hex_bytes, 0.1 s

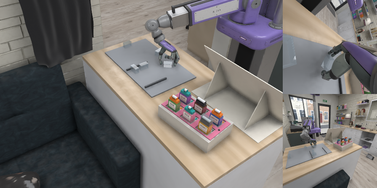R 159 961 1380, -7 93 -35, 99 3 -11, 62, tips 15 9 122, 24 86 123, 6 86 123, -9 31 79, -18 32 70. Base. Camera 1869, 1 65 76, 100 -1 0

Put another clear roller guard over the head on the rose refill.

8008008008008008006DC8008268008007CD8008007DA800800800800800800800800800800
